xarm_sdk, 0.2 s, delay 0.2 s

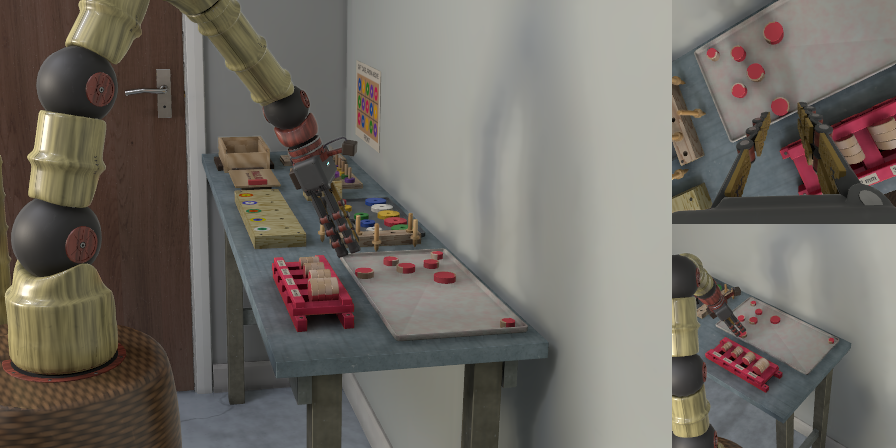R 605 139 81, 38 -17 -91, -64 -75 -13, 41. Base. Camera -275 -1408 600, 47 84 -27, 88 -48 1
arm.set_servo_cartesian([605.5, 139.2, 81.4, -172.1, -23.6, -43.7])
arm.set_gripper_position(266)
base.move(0.0, 0.0, 0.0)

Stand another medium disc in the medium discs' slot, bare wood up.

arm.set_servo_cartesian([633.7, 133.3, 58.5, -178.1, -3.3, -64.4])
